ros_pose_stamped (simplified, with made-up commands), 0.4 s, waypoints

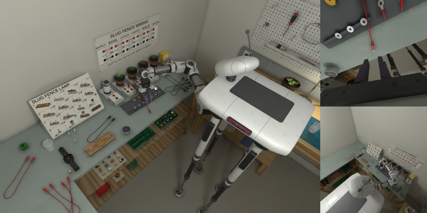R 628 150 952, -39 12 -91, -29 -96 0, 24. Base. Camera -90 969 2166, 39 -53 -76, -74 -67 9
pose: {position: {x: 0.6279, y: 0.1500, z: 0.9525}, orientation: {x: -0.967, y: 0.145, z: 0.207, w: 0.031}}
gripper: {position: 0.0243}
base: {forward: 0.0000, left: 0.0000, turn_left: 0.000}

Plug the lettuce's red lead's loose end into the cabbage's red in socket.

pose: {position: {x: 0.6113, y: 0.1525, z: 0.9202}, orientation: {x: -0.946, y: 0.159, z: 0.278, w: 0.048}}
base: {forward: 0.0000, left: 0.0001, turn_left: 0.000}
